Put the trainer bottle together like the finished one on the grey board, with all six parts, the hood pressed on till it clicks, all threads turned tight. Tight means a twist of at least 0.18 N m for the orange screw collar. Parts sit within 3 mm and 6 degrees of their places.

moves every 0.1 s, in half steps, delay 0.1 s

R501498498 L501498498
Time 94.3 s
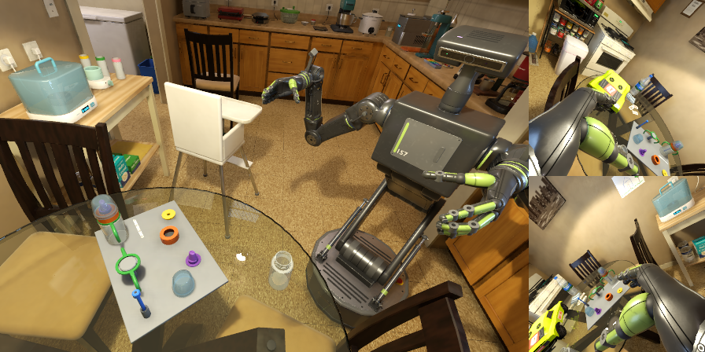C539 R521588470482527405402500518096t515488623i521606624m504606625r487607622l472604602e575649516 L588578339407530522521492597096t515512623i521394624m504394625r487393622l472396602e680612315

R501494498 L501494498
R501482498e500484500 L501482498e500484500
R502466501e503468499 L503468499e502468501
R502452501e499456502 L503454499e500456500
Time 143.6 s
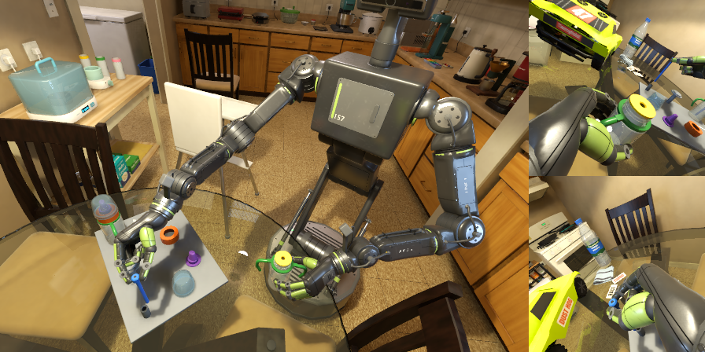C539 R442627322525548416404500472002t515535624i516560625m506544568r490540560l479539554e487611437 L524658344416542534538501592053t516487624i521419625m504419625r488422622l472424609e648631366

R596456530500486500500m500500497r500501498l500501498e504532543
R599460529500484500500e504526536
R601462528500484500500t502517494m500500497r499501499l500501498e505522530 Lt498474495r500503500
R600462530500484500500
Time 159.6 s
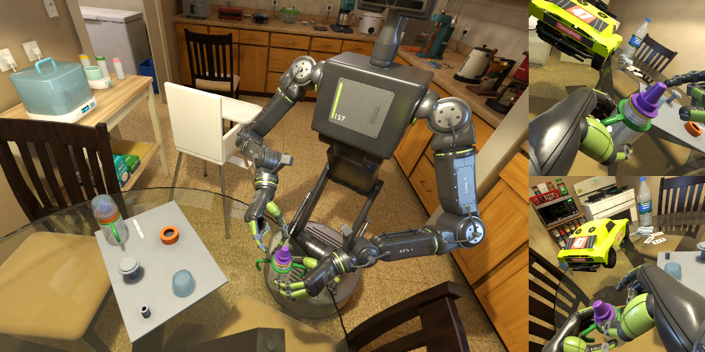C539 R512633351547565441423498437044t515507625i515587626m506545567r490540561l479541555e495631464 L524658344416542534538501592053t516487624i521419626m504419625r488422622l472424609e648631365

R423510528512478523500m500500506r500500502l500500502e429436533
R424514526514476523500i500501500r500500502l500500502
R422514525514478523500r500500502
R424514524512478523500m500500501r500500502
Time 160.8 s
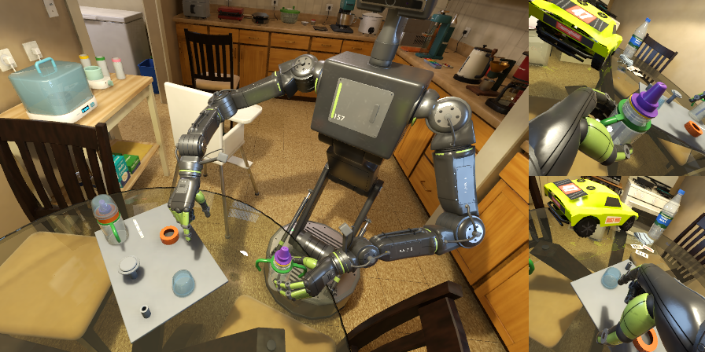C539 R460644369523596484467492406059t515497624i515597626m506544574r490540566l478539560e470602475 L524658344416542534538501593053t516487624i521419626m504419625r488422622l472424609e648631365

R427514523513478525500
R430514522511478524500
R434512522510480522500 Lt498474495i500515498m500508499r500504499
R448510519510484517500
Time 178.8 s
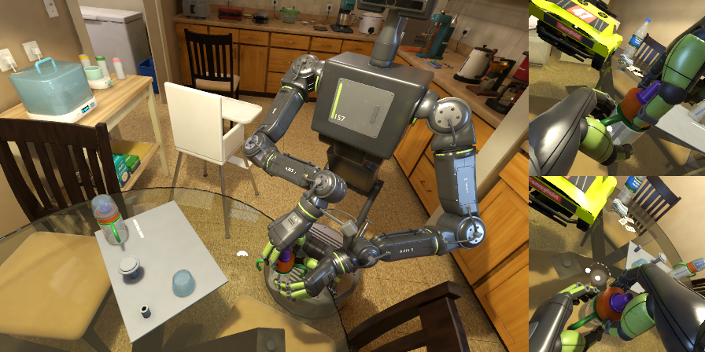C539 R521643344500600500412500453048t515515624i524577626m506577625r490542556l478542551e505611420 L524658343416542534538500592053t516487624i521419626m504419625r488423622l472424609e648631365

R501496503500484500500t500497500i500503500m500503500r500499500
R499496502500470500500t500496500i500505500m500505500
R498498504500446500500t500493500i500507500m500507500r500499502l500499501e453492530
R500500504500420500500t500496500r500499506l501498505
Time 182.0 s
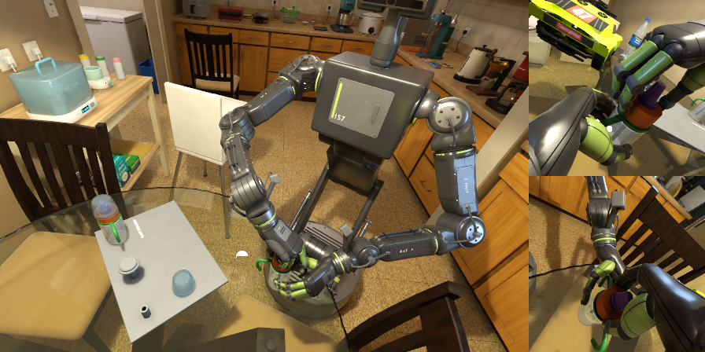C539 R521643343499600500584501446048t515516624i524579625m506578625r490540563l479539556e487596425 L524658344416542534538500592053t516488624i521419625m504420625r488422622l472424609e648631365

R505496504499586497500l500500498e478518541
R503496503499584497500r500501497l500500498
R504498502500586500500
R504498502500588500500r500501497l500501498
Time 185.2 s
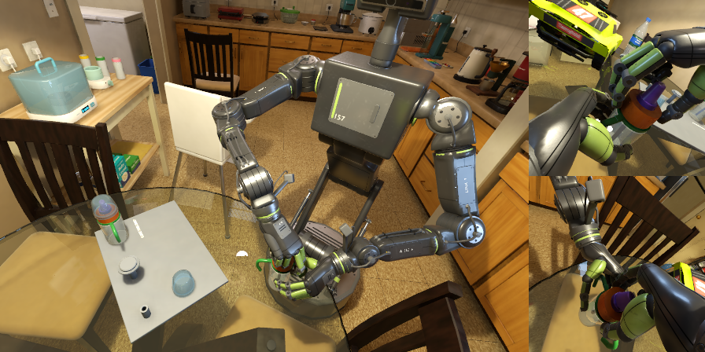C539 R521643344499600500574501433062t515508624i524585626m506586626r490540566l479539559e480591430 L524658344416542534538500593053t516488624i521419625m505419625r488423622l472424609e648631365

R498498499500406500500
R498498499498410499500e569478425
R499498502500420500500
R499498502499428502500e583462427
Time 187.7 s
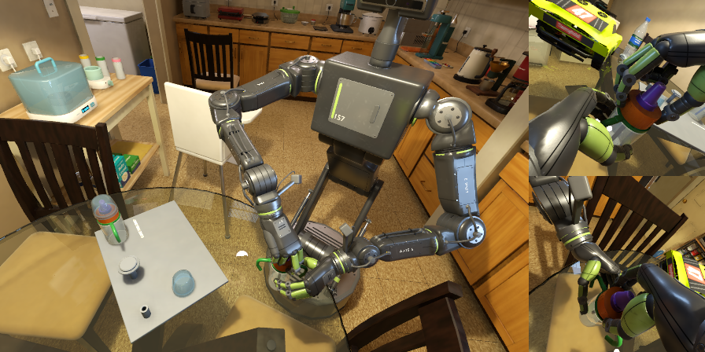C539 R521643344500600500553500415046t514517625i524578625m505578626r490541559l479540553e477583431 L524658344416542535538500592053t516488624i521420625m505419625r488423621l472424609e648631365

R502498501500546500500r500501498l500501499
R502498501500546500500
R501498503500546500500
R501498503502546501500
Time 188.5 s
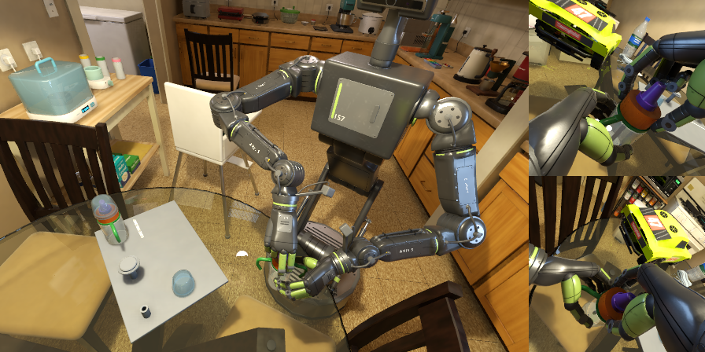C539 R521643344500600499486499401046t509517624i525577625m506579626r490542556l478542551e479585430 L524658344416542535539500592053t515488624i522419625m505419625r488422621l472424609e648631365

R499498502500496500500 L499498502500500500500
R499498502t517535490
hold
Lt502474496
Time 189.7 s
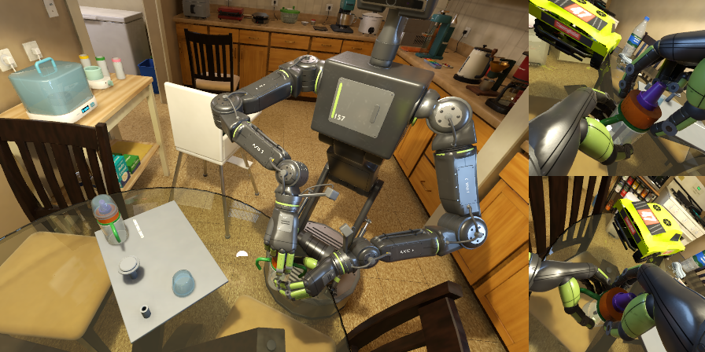C539 R521643344500600499481499402054t511513624i525581625m507583626r490543556l478542551e479585429 L524658344416542536539500592053t517487625i521419625m505420625r488423621l472424609e648630364

R499478502t503485500i499515500m499517499r500498507l500499504
R497454501m499506499r500499504l500499503
R480440502499504497500m500497500
R455438503498510495500i500499500r500500502l500500502
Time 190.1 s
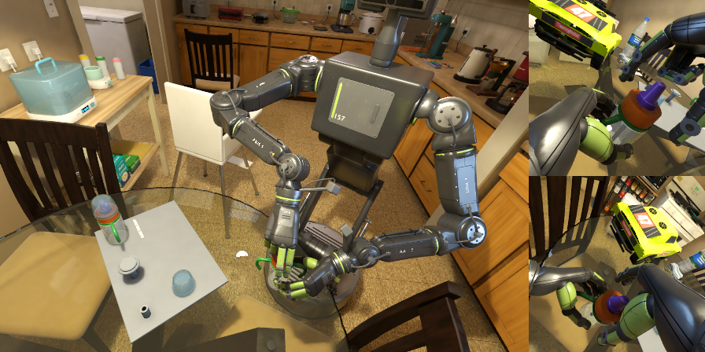C539 R521637344501600499480499402089t515495624i524598626m506600625r490541562l478539555e479583429 L524658344416542535539500592053t517487625i521419625m505420625r488423621l472424609e648630365

R425466503495516491500l500500502 Lt500474495i499515498
R404504500494520489500r500500502
R391526501495522487500r500500502l501500502e476514546
R391530501495524487500t500501500e480512542
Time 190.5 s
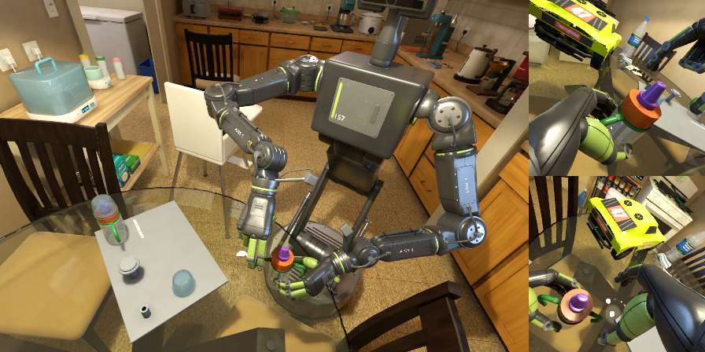C539 R504633343508600495468498405088t515495624i524597626m507598625r490541564l478539557e473581436 L524658344416542535539500592053t516487625i521419625m505419625r488423621l472424609e648630365

R393530502492524488500r500500502l501500502
R395528501492524488500l500500501
R393528500495524487500
R393528500495522487500
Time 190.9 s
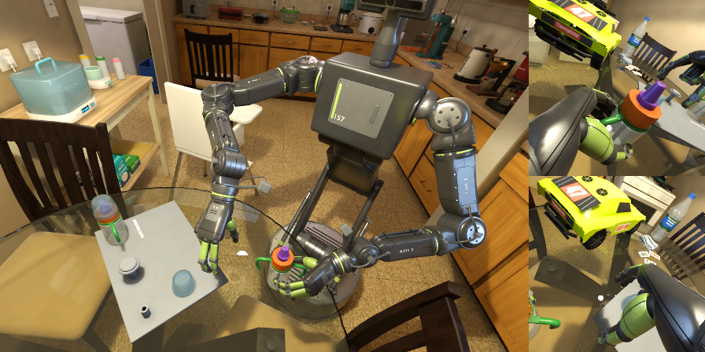C539 R480639343516598488451498413087t515496624i524597626m507598625r490541566l479539559e470584445 L524658344416542535539500592053t516487625i521419625m504419625r488423621l472424609e648631365

R397530502494522489500
R402528502493522491500
R417522502495518491500e506508492
R443514502496514494500
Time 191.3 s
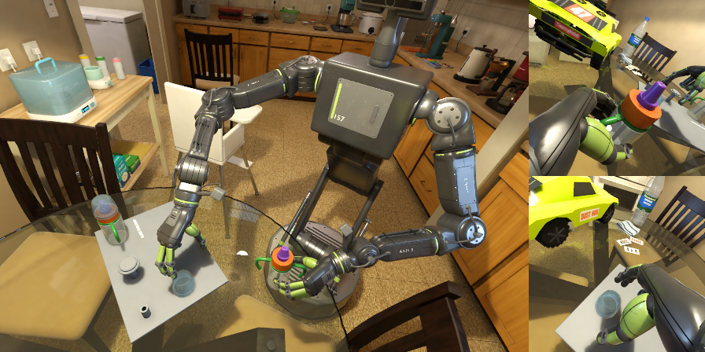C539 R457646343523596481437500422087t515496624i524597626m507598625r490541566l479539559e470588447 L524658344416542535539500592053t516487625i521419625m504419625r488423621l472424609e648631365

R470506500496508498500
R491502501
hold
hold
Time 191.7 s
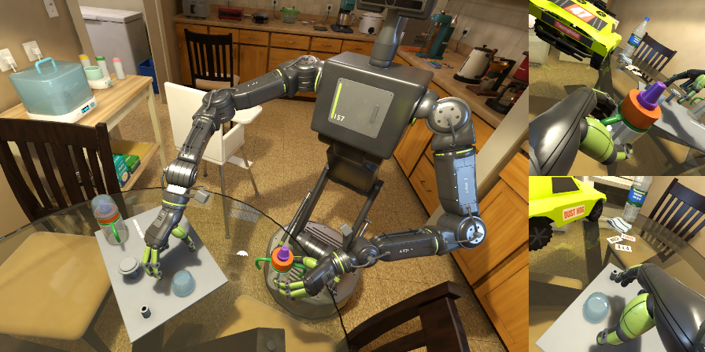C539 R451648343524595479434500425087t515496624i524597626m507598625r490541566l479539559e471589446 L524658344416542535539500592053t516487625i521419625m504419625r488423621l472424609e648630365

hold
hold
R504496502
R504494502
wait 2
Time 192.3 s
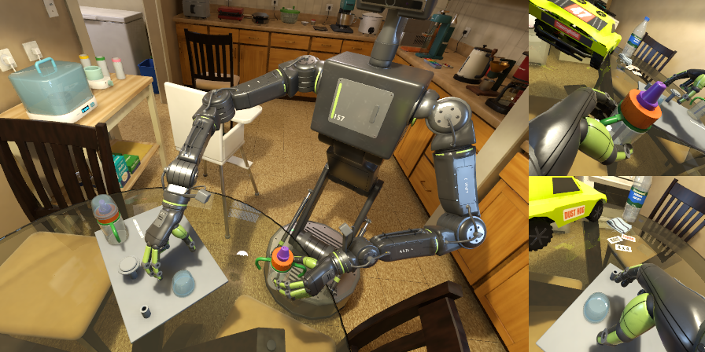C539 R452648343523595479434500425087t515496624i524597626m507598625r490541566l479539559e471589446 L524658344416542535539500592053t516487625i521419625m504419625r488423621l472424609e648630365

hold
R507516494t500505500i500496500m500495500
R512536488501500498500
R514548482t500505500m500495500
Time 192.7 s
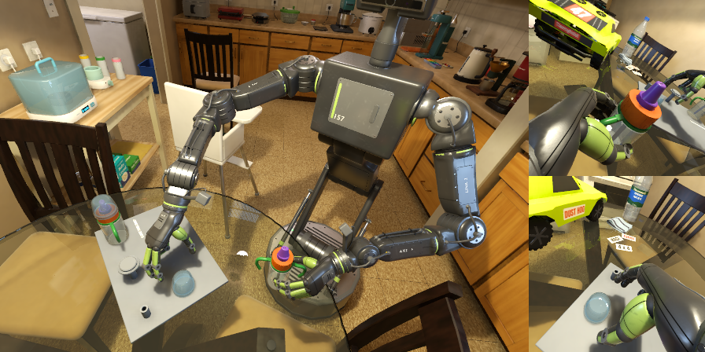C539 R452650342524595479434500425082t515499625i524595626m507596625r490541566l479539559e471589445 L524658344416542535539500592053t516487625i521419625m504419625r488423621l472424609e648630365

R512550481t500501500i500501500m500499500
R513546484t500510501i500496500m500495500r500500499l500500499
R511534489t500501500i500498500m500499500r500499500l501500500
R507518494t500511500i500495500m500494500r500500499l500500499
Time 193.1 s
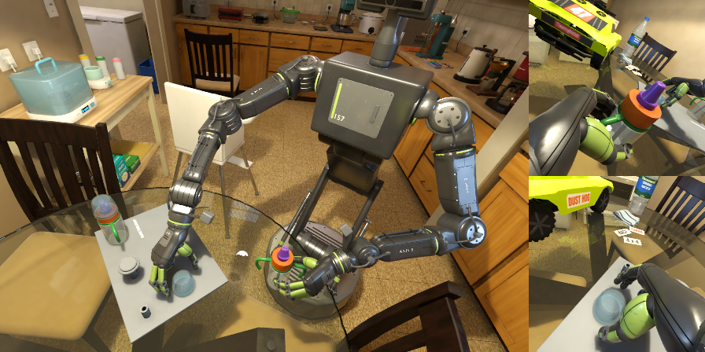C539 R455661338525595479434501425071t515505625i524592626m506591625r490541566l479539559e476595439 L524658344416542535539500592053t516487625i521419625m504420625r488423621l472424609e648630365

Rt500496499i500500499m500501500r500500501l500500501 Lt499474495m500508499
hold
Ri500502500
hold
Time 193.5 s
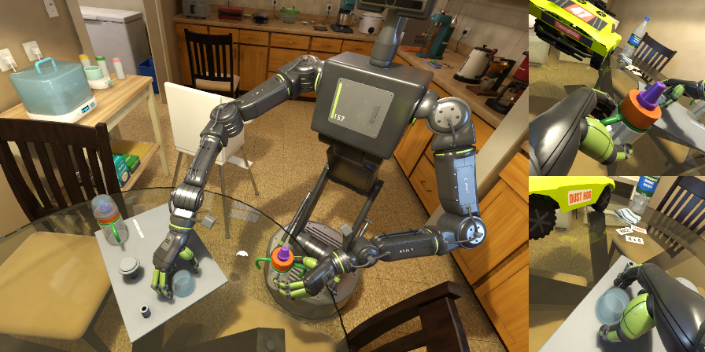C539 R455663338524595479434501425072t515504624i524591625m507591625r490540566l479539560e478597438 L524658344416542535539500592053t516487625i521419625m504419625r488423621l472424609e648630365

hold
R499496502498498499500t500513500i500488500m500488500
R497496503498496499500i500489500
Rt500513500i500489500m500488500
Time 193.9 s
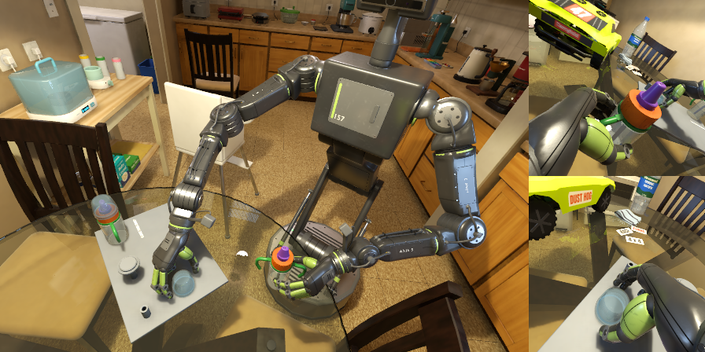C539 R455663338525595479435500424062t515508624i524586626m507585625r490541567l479539560e478597438 L524658344416542535539500592053t516487625i521419625m504419625r488423621l472424609e648630365

Rt500510500i500488500m500488500
Rt500498500i500488500m499500500
Rt501512498i499495499m500494498r500500498l500500499
Rt502530494i498491498m499489496r500500497l501500497
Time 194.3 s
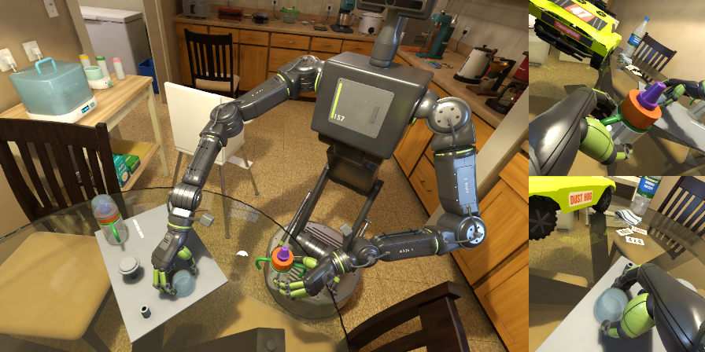C539 R455662338525595479435500424051t515511625i524576626m506578626r490541567l479539560e478597438 L524658344416542535539500592053t516487625i521419625m504419625r488423621l472424609e648630365

Rt504543487i498486496m500483494
R504494502t504539489i498483497r500500497l501501497
R504474502t504540487i498479495m500479493r500500497l501500497
R508450501502502501500e483470508
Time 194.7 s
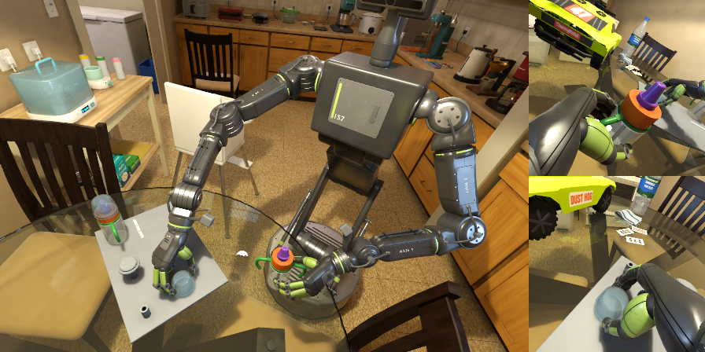C539 R455662338525595479435500424047t515516624i524579626m506578625r490541563l479539556e478597438 L524658344416542535539500592053t516487625i521419625m504419625r488423621l472424609e648630365

R526428505502498501500r500500497l500500498
R545416506503494499500
R555410508503492497500r499500497l500500498
R560410506503490497500
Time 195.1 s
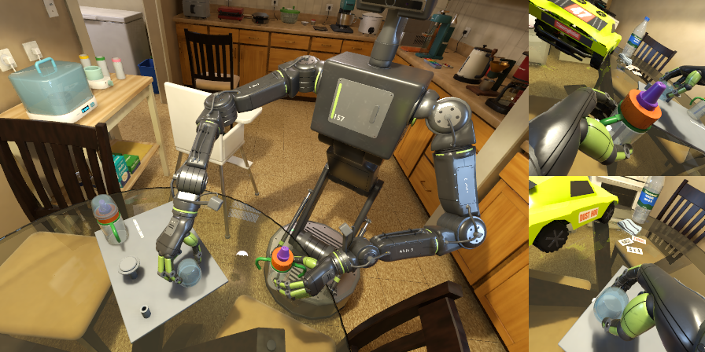C539 R462646338526595481437501423047t515516624i524578625m506578625r491540560l479540554e473589442 L524658344416542535539500592053t516487625i521419625m504419625r488423621l472424609e648631365

R567414507503490497500t503540487m499479494r500501497l500501498e488456503 Lr500501501
R575422508503490497500
R580430510503490497500
R587438511505490498500 Lr500503500
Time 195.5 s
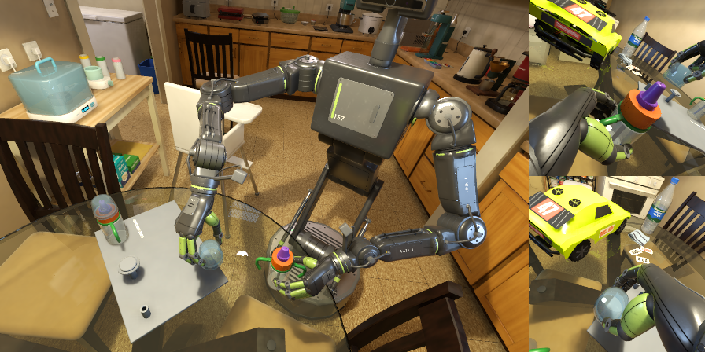C539 R477628340528595485442504418047t515516624i523578625m506578625r490541557l479540552e470581444 L524658344416542535539500592053t516487625i521419625m504419625r488423622l472424609e648630365

R594446510505490498500r499501499l500501499
R598454509503490497500
R602468511504490495500
R602484511504490495500e512488472
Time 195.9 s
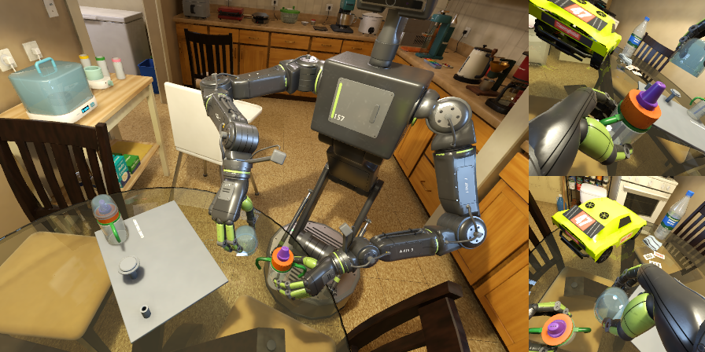C539 R498618342531595489448507415047t515516624i523578625m506578625r490542556l478541551e470576441 L524658344416542535539500592053t516487625i521419625m504419625r488423622l472424609e648630365

R596508510503492497500
R583526509503492499500
R556540506
R526550505501498498500
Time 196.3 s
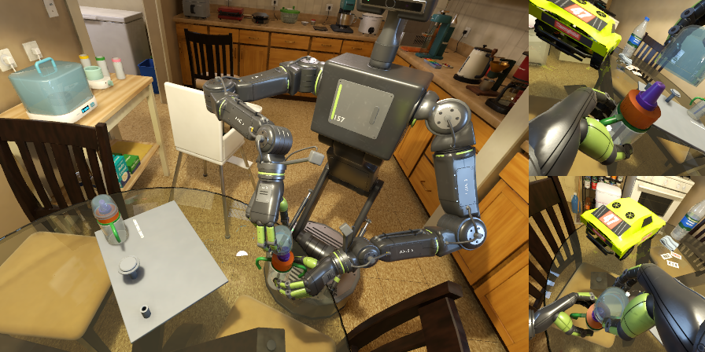C539 R517621343533594493454510412047t515516624i523578625m506578625r490542556l478541551e473576435 L524658344416542535539500592053t516487625i521419625m504419625r488423622l472424609e648631364

R509550504
R501540503
R499522502
R501506503
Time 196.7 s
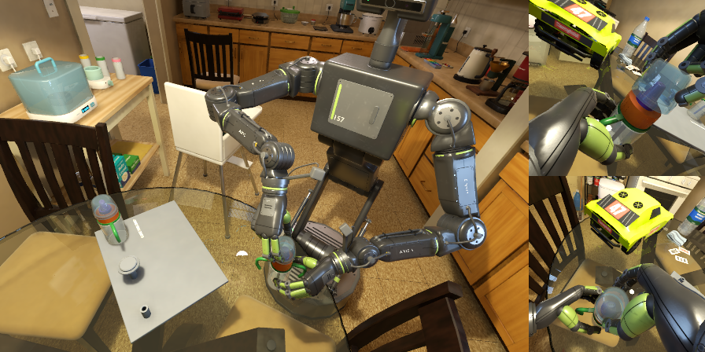C539 R519631344533594494454510412047t515516624i523578625m506578625r490542556l478541551e475582434 L524658344416542535539500592053t516487625i521419625m504419625r488423622l472424609e648631364

hold
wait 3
R499498502
R497498501
hold
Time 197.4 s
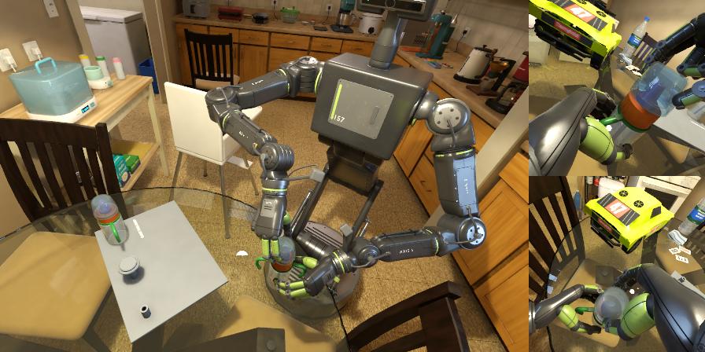C539 R519631344533594494454510412047t515516624i523578625m506578625r490542556l478541551e475583435 L524658344416542535539500592053t516487625i521419625m504419625r488423622l472424609e648631364

hold
hold
R502498501501500503500
R502498496502500505500
R502500494502498505500
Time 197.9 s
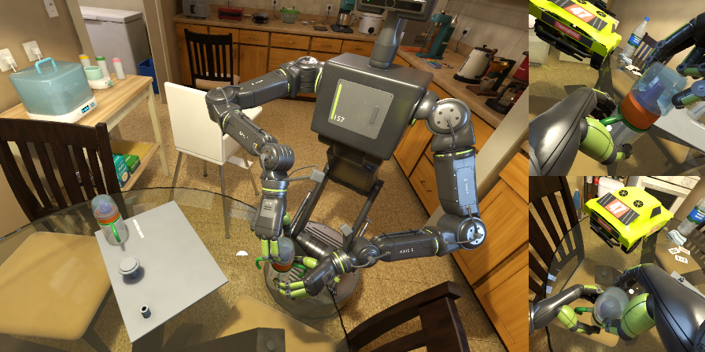C539 R519631343532595494454510412047t515516624i523578625m506578625r490542556l478541551e475582434 L524658344416542535539500592053t516487625i521419625m504419625r488423622l472424609e648631364

R501506498
R501506503
R502502505
R502498505
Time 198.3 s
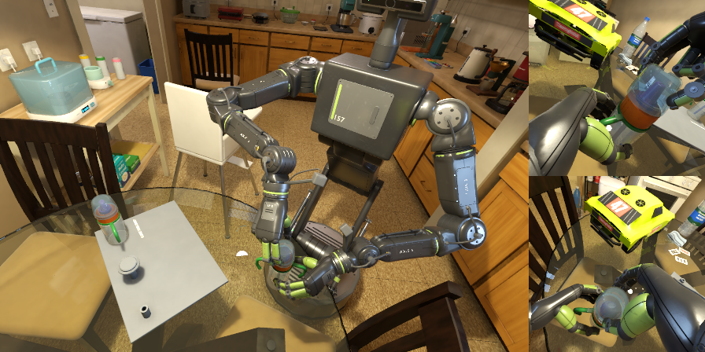C539 R519633343530595495455510412047t515516624i523578625m506578625r490542556l478541551e476582433 L524658344416542535539500592053t516487625i521419625m504419625r488423622l472424609e648631364

R503498508
R503498508497500501500
R504498506495500502500
R504500506494500504500
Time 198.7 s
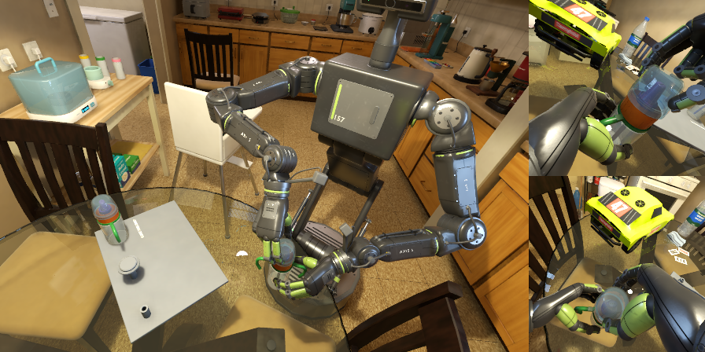C539 R520633344530595494454509411047t515516624i523578625m506578625r490542556l478541551e475583434 L524658344416542535539500592053t516487625i521419625m504420625r488423622l472424609e648631364

R502502505492500503500
R502504505491500505500
R500504504492500503500e500504504
R501506503495500502500
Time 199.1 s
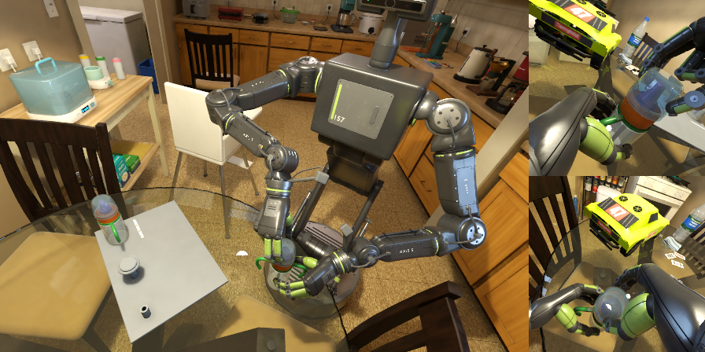C539 R520633344526596488454502411047t515516624i523578625m506578625r490542556l478541551e475584435 L524658344416542535539500592053t516487625i521419625m504420625r488423622l472424609e648631364

R501508503
R501510503
R501512503500500500500
R501516503
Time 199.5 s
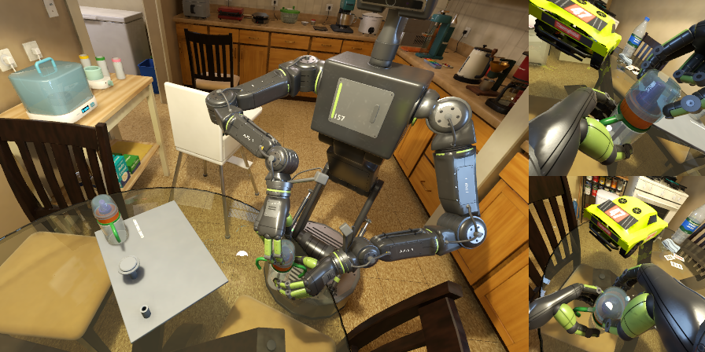C539 R520634344526596486454499411047t515516624i523578625m506578625r490542556l478541551e475585436 L524658344416542535539500592053t516487625i521419625m504419625r488423622l472424609e648630365

R501520503
R501524503
R501528503
R501532503
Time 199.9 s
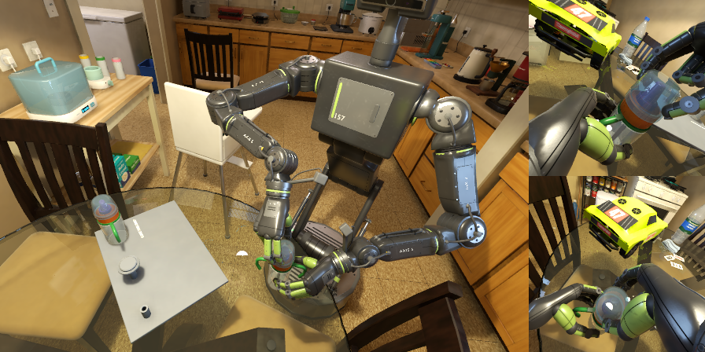C539 R519635344526595485454499411047t515516624i523578625m506577625r490542556l478541551e475586436 L524658344416542535539500592053t516487625i521419625m504419625r488423622l472424609e648630365

R503536503
R502498501502500501500 L500500500500500500500
R502498501
hold
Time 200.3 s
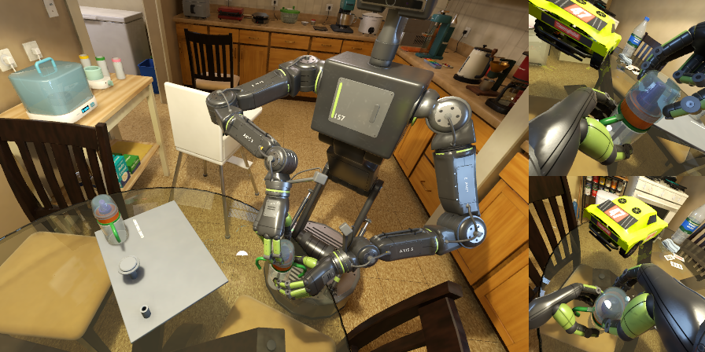C539 R519635344526596486454499411047t515515624i523577625m505577625r490542556l478541551e475586436 L524658344416542535539500592053t516487625i521419625m504419625r488423622l472424609e648630365

hold
hold
hold
R503496503502500501500
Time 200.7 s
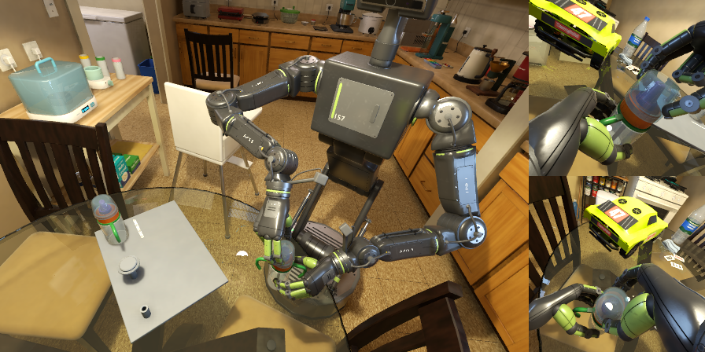C539 R519635344526596486454499411047t515515624i523577625m505577625r490542556l478541551e475586436 L524658344416542535539500592053t516487625i521419625m504419625r488423622l472424609e648630365

R503492503
hold
R501492503
hold
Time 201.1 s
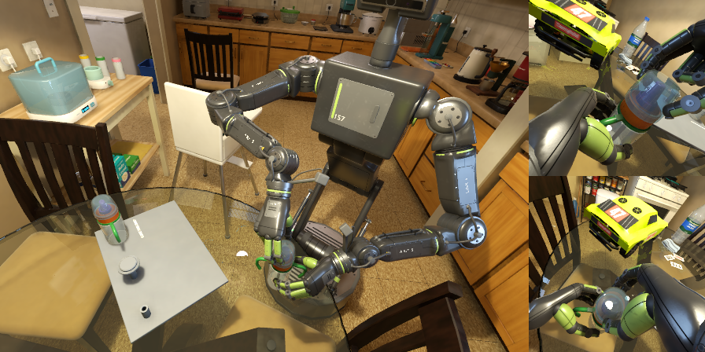C539 R520634344525596487454500411047t514516624i523577625m505577625r490542556l478541551e475585436 L524658344416542535539500592053t516487625i521419625m504419625r488423622l472424609e648630365

hold
R499492502498500499500t503531492i499484497m500484495r500501500 L501498498t499480497i499511499m500506499
R497492501t501511499i500495500m500495499 L503494499t499493500i500504500m500502500r500501500
R497494501499500497500t500499500i500501500m500501500r500499500 L502496501t500501500i500499500m500499500r500499500l500499500
Rt500497500i500503500m500503500r500499500 Lt500503500i500497500m500497500r500496500l500496500
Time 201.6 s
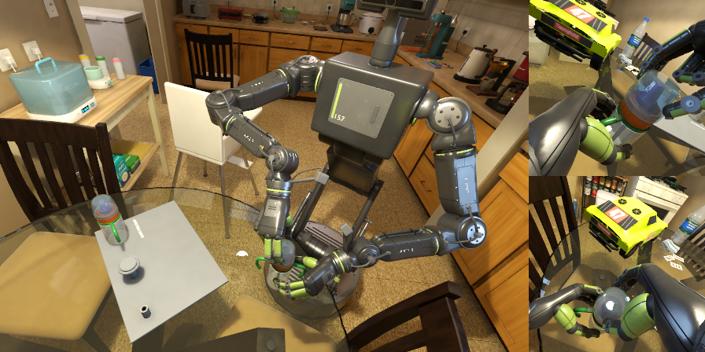C539 R520634344526596486454499411048t515515624i524578625m505577625r490543556l478541551e475585436 L524657344416542535539500592054t516488625i521418625m504419625r488423622l472424609e648630365

Rt500496500i500505500m500505500 Lt500504500i500495500m500495500r500494500l500494500
R499494502t500484499i500517500m500517500r500500503l500500503 L503496499t499515500i500484500m500484500r500481500l500483498
R496480505t500486500i500514500m501514500r500499503l500499503 L516488494t499513500i500488500m500488500r500484500
R492464509t500491500i500508500m501509500r500499507l501498506 L531480489t499508499i500493499
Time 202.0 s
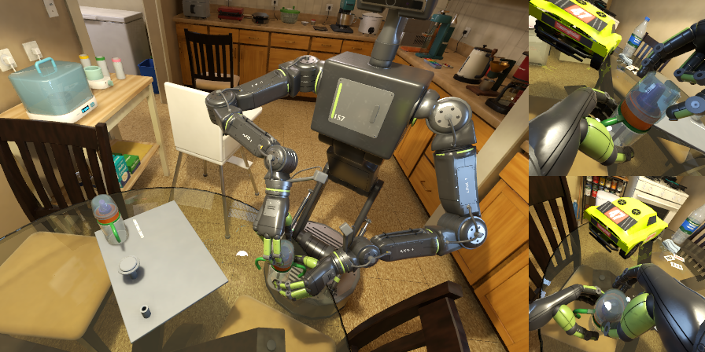C539 R519633344527595486454500411061t514509624i524585626m505584626r490541557l478541551e475585436 L524657344416542535539500592067t516494625i521411626m504413626r488415622l472415609e648630364

R487444521l500499503 L546474483l500496498
R484432532e477458527 L555468478i500501500
R488438554t501501500r500500502l500500502 L557460479
R495450572r500500502 L554456480
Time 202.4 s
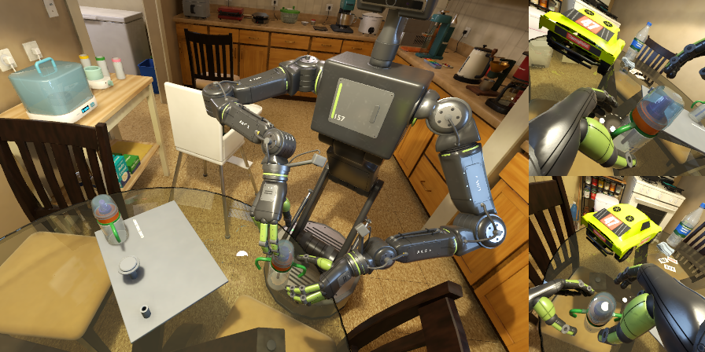C539 R516622347527595486454499411079t514499624i524593626m506593626r490540563l478540556e471579440 L534653340416542535539500592082t515502624i521404625m504405626r488404622l472406607e657624361

R497462579r500500502 L549452482
R499470574r500500502l501500502 L545452482
R501476559 L534458486
R501484539 L524470490
